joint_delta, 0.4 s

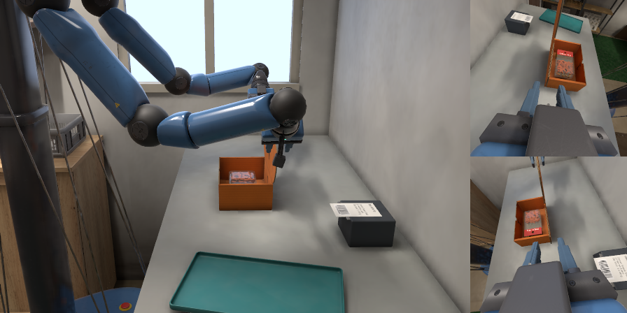R joints 15 34 74 54 -112 -87, 611 -184 232, 1 78 -63, 100 2 3, 36. L joints 22 35 64 55 -112 -95, 602 243 196, 2 -81 -59, -100 -2 0, 36. Torso joints 727. Base. Camera 493 -1216 568, 1 94 -33, 100 -1 0

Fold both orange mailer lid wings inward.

R459486428467570455500 L462467494495563489500 B500500500
